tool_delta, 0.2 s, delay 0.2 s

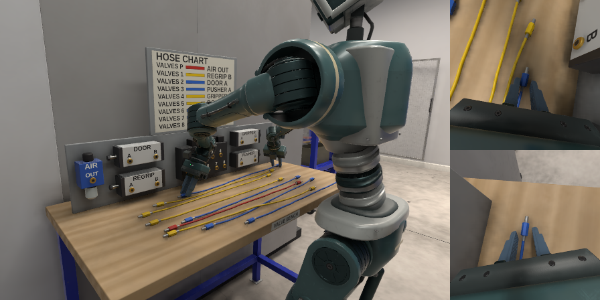R 281 382 1430, 22 86 46, 90 0 -44, 30. L -147 382 999, -35 87 -35, -71 0 71, 21. Base. Camera 397, 0 21 98, 100 -1 0

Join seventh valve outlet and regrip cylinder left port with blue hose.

R499500502500499500470 L498501502500500500479 B500500500
